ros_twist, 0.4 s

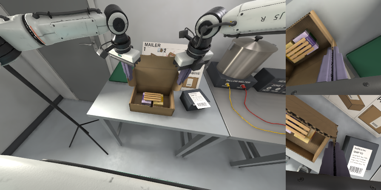R 543 -121 1047, 19 1 -98, 43 -90 7, 2. L 539 142 1048, 19 -1 -98, 40 91 7, 2. Base. Head 9 49. Camera 147 12 1368, 65 10 -75, 15 -99 0

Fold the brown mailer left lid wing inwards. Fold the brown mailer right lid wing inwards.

right_twist: {linear: {x: -0.033, y: 0.028, z: -0.016}, angular: {x: 0.16, y: -0.20, z: -0.66}}
right_gripper: {position: 0.000}
left_twist: {linear: {x: -0.031, y: -0.029, z: -0.014}, angular: {x: -0.15, y: -0.22, z: 0.64}}
left_gripper: {position: 0.000}
cmd_vel: {linear: {x: 0.000, y: 0.000}, angular: {z: 0.000}}
head: {pan: 0.00, tilt: 0.00}
